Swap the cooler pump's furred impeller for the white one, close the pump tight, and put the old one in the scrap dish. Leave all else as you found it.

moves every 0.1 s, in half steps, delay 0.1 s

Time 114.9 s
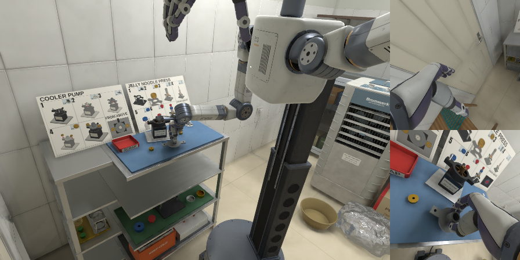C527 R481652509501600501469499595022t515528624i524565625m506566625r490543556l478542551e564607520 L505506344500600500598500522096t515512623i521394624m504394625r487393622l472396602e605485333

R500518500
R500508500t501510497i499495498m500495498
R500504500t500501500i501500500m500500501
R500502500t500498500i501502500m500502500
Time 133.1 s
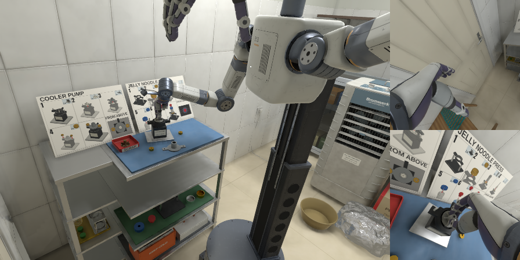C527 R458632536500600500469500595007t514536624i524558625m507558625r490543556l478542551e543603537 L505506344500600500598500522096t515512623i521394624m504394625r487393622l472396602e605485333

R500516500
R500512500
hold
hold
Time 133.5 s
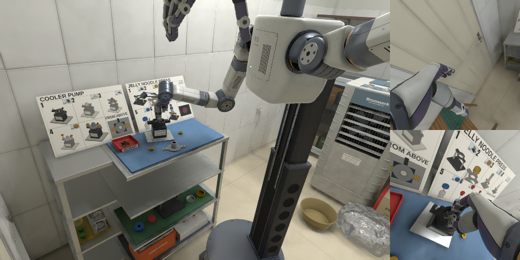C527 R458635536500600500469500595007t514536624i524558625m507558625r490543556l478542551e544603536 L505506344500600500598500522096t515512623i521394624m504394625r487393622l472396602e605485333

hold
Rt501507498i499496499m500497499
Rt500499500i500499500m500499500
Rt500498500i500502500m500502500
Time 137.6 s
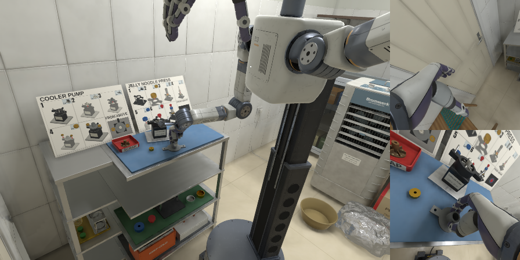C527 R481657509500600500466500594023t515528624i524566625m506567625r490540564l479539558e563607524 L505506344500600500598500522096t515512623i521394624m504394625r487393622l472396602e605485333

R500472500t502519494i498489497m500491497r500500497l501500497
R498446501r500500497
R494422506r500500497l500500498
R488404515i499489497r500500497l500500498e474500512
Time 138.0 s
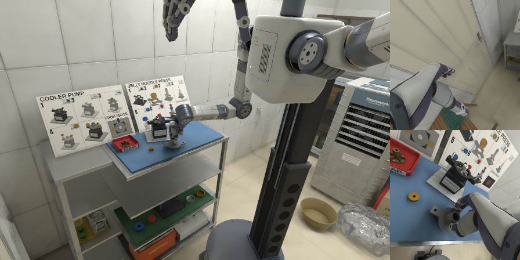C527 R481650509500600500466500594022t515528624i523566625m506566625r490540561l479539555e563607524 L505506344500600500598500522096t515512623i521394624m504394625r487393622l472396602e605485333

R480396525e460498516
R467398538r500501498l500501498e448496519
R456406549499502498500e440492514
R444422564e438490514
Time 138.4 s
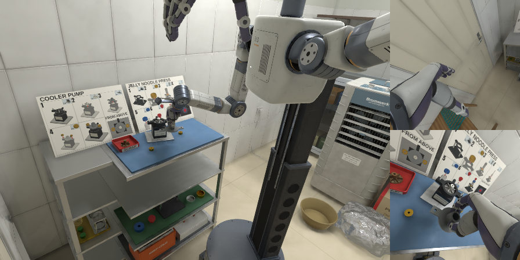C527 R476629515500600500467500594022t515529624i524565625m506566625r491540558l479540553e556607527 L505506344500600500598500522096t515512623i521394624m504394625r487393622l472396602e605485333

R434444575500502500500r499501499l500501499
R433470581
R437496576
R450516560500502500500r500501499l500501499
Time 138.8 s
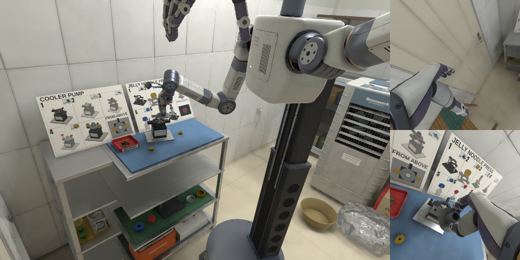C527 R463620530501600500468500595022t515529624i524565625m506566625r490541557l478541552e544604531 L505506344500600500598500522096t515512623i521394624m504394625r487393622l472396602e605485333

R470528535
R486526516
hold
R500502500501500502500
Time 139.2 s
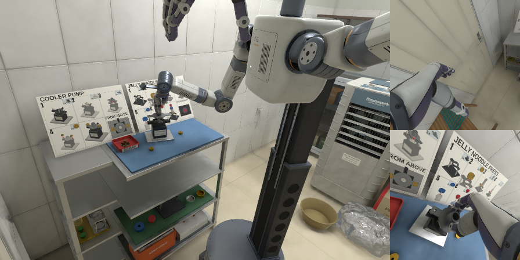C527 R457624537501600500468500595022t515529624i524565625m506566625r490542556l478542551e541603533 L505506344500600500598500522096t515512623i521394624m504394625r487393622l472396602e605485333

hold
hold
R499502498500502500500
R499506498500504500500
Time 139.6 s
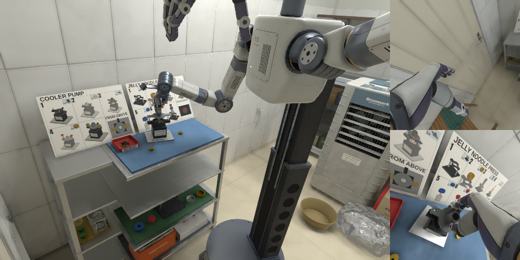C527 R457624537500600500469500595022t515529624i524565625m506566625r490542556l478542551e541603533 L505506344500600500598500522096t515512623i521394624m504394625r487393622l472396602e605485333

R499508498500504500500
R500510500
R500512500
R500516500
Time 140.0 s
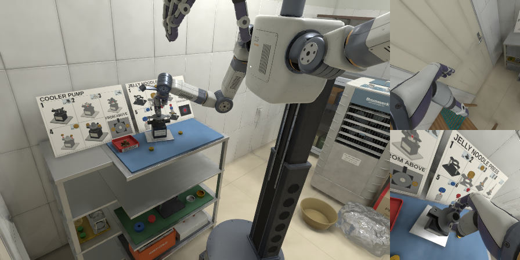C527 R457626536500600500471500596022t515529624i524565625m506566625r490542556l478542551e541603532 L505506344500600500598500522096t515512623i521394624m504394625r487393622l472396602e605485333

R500516500
R500516500
R500514500
R500514500
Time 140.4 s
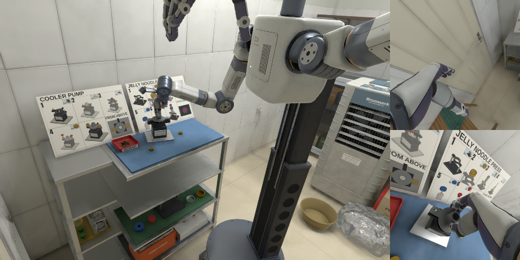C527 R457629536500600500471500596022t515529624i524565625m506566625r490542556l478542551e542604532 L505506344500600500598500522096t515512623i521394624m504394625r487393622l472396602e605485333

R500510500
R500506500
hold
Rt501519495r500501500
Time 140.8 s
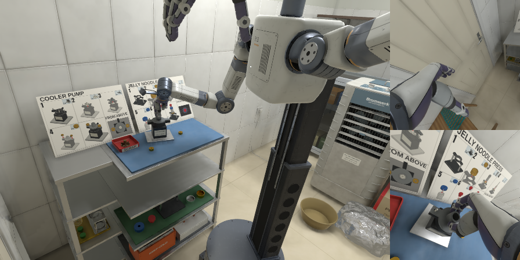C527 R457631536500600500471500596022t515528624i524565625m506566625r490542556l478542551e543604532 L505506344500600500598500522096t515512623i521394624m504394625r487393622l472396602e605485333

Rt500516495i498491497m500492497
hold
Rt501516495
Rt501508498i500495499m500496499
Rt500501500i501500500m500500501
Rt500498500i500502500m500502500
R500502500t500496500i500504500m500504500
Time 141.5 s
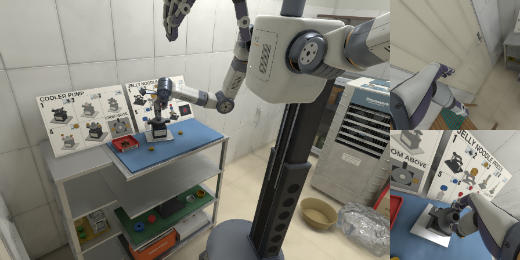C527 R457631536500600500471500596025t514526624i524566625m506567625r490543556l478542551e543604532 L505506344500600500598500522096t515512623i521394624m504394625r487393622l472396602e605485333

Rt500495500i500506500m500506500r500499502l500499501
Rt501496500i500505500r500500504l501497503
Rm500502500r500499503l501498505
Rr500498506
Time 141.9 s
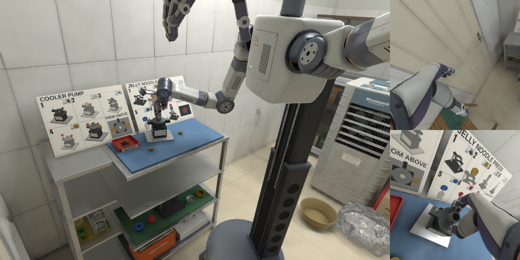C527 R457631536500600500471500596035t515522624i524572625m506573625r490542559l479539553e543604532 L505506344500600500598500522096t515512623i521394624m504394625r487393622l472396602e605485333

R500490500r500498505l500500502
R500474500r500499505l500501503
R513462506t500503500i500499500m500499500l500500504e500498514
R535458514t501510499i499496500m500496499r499500500l500500502
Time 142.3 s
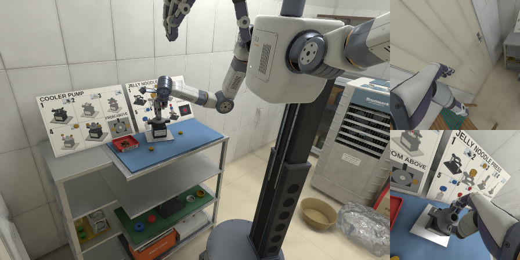C527 R457628536500600500471500596036t515521624i524572625m506572625r490540565l479540557e542604532 L505506344500600500598500522096t515512623i521394624m504394625r487393622l472396602e605485333

R563472524t500503500i500499500m500498500r500500501l500499502
R584496532500498500500t501510498i499495499m500495499r500500499l501500499
R594528535t499496501i501500500m500500501r500500501l501500501
R588552534i500500501e608498529
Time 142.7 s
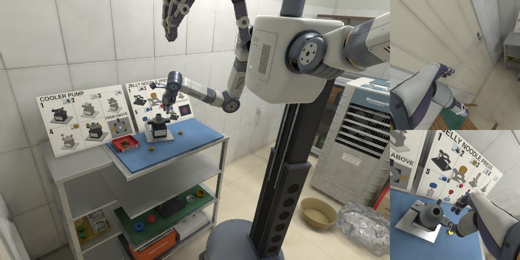C527 R471625542500600500470500595024t516530623i523568625m506568624r490540565l479539559e551604537 L505506344500600500598500522096t515512623i521394624m504394625r487393622l472396602e605485333

R574572527t499494501i500502501l500500501e599492522
R559588522502498499500
R543596515
R527592509
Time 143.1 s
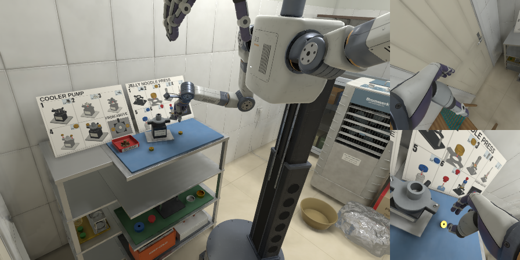C527 R485640547501600501469500595031t515524624i523570626m506570625r490540566l479539560e572603541 L505506344500600500598500522096t515512623i521394624m504394625r487393622l472396602e605485333

R512576504
R506558501
R503536501
R500518500
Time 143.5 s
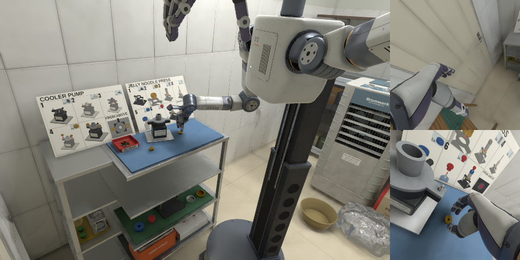C527 R488654548501600501469499595031t515524624i523570626m506570625r490540566l479539560e577603540 L505506344500600500598500522096t515512623i521394624m504394625r487393622l472396602e605485333

R500504500e500498507
hold
hold
R500506500
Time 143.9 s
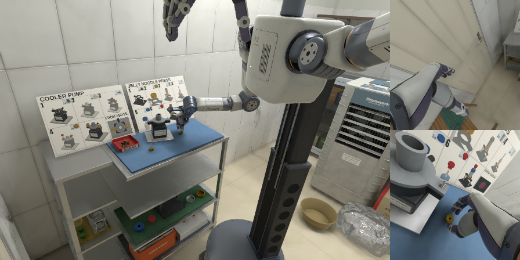C527 R488656548500600501469499595031t515524624i523570626m506570625r490540566l479539560e577603540 L505506344500600500598500522096t515512623i521394624m504394625r487393622l472396602e605485333

R500512500
R499518498
R499520498
R500518500
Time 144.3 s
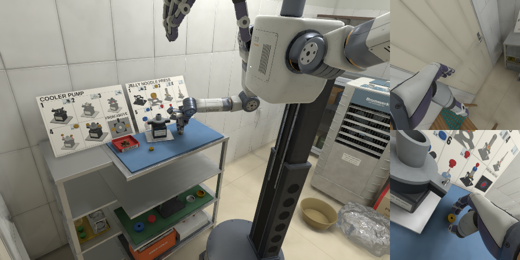C527 R488658548501600501469499595031t515524624i523570626m506570625r490540566l479539560e577603540 L505506344500600500598500522096t515512623i521394624m504394625r487393622l472396602e605485333

R500514500t500505500i500494500m500495500
R498508501
R500506500t500505500i500494500m500495500
Ri500498499m500498499
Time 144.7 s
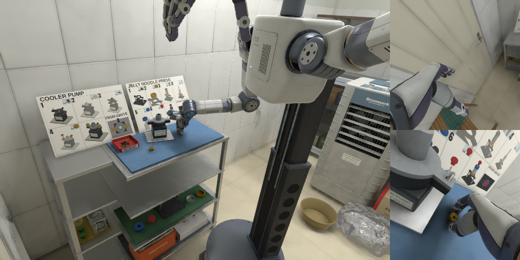C527 R487661548500600501469499595022t515528624i523565626m506565626r490540566l479539560e577603539 L505506344500600500598500522096t515512623i521394624m504394625r487393622l472396602e605485333

Rt501509498i500495498m500496498r500500498l500500498
Rt502516495i499492497m499493497r500500497
Rt502519494i499491498m499492497l501500497
Rt502519494i499491498m499492497r500500497
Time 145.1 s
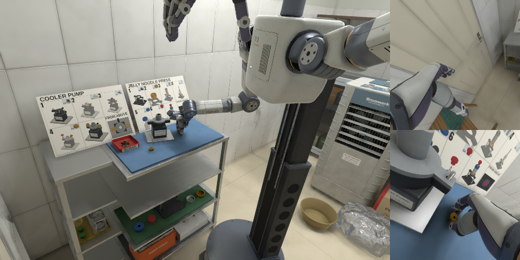C527 R488661548500600501469500595018t515530624i524563625m506564625r490540564l478539558e577603539 L505506344500600500598500522096t515512623i521394624m504394625r487393622l472396602e605485333

R498492501500498500500i498490497m500491497r500500497l501501497
R498474501500494500500
R500454500500486500500t501514496i498492498m500493498r500500497l500500498
R500440500500474500500t501513496m500494498l500500498
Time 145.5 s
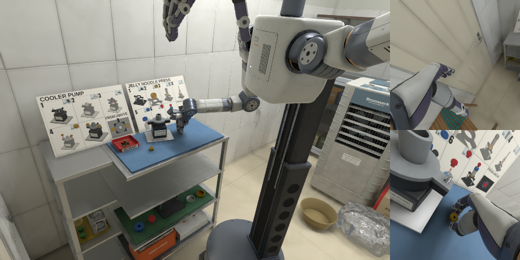C527 R487658548500600501466500594018t515530624i523563625m506563625r490540561l479540555e577603540 L505506344500600500598500522096t515512623i521394624m504394625r487393622l472396602e605485333

R497434499500464500500i499493498r500501497l500500498e518476558
R494432499498460501500t501511497m500495498l500501498
R493432497498460501500t500509497i500494498m500496498r500501498
R491434496500460500500t500508498i500495499r500501498l500501499
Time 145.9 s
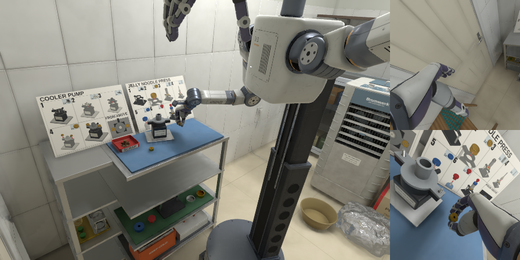C527 R487644547500600500444500583018t515530624i523563625m506563625r490541558l478540552e581598549 L505506344500600500598500522096t515512623i521394624m504394625r487393622l472396602e605485333

R485436495500462500500m500497499l500501499
R479436492500460500500t501512497i499494498m500495498r500501499e483470558
R472440489500462500500r499502499e472472556
R463446486500462500500t501511497
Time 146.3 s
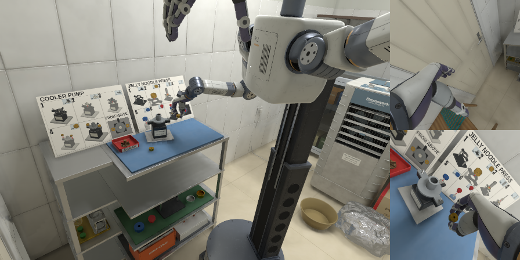C527 R483631546500600501423499564018t514530624i524563625m506563625r490542556l478542551e580593561 L505506344500600500598500522096t515512623i521394624m504394625r487393622l472396602e605485333

R453456482499462498500t502511497i499495498
R447470479499460498500
R449486480500466500500t502513496i498494498
R460502485498474501500t502516496i498492498m500493498
